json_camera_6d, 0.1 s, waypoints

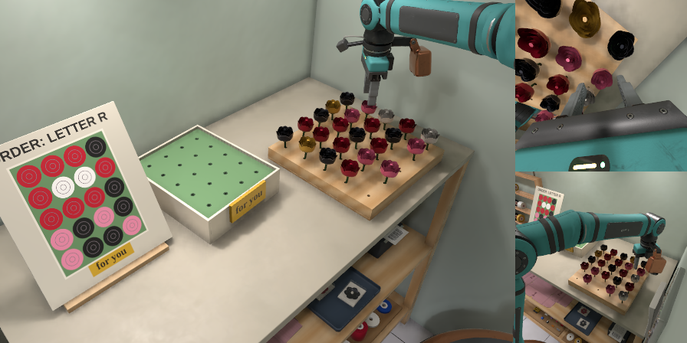R 299 -206 1214, 3 78 63, 2 -63 78, 56. Camera 1515, 1 -78 -63
{"arm": {"position": [0.299, -0.206, 1.214], "rotation": [-0.999, 0.011, 0.030, 0.017, -0.629, 0.778], "gripper": 0.056}}

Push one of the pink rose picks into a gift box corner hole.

{"arm": {"position": [0.304, -0.195, 1.225], "rotation": [-0.998, -0.054, -0.022, 0.016, -0.627, 0.779], "gripper": 0.056}}
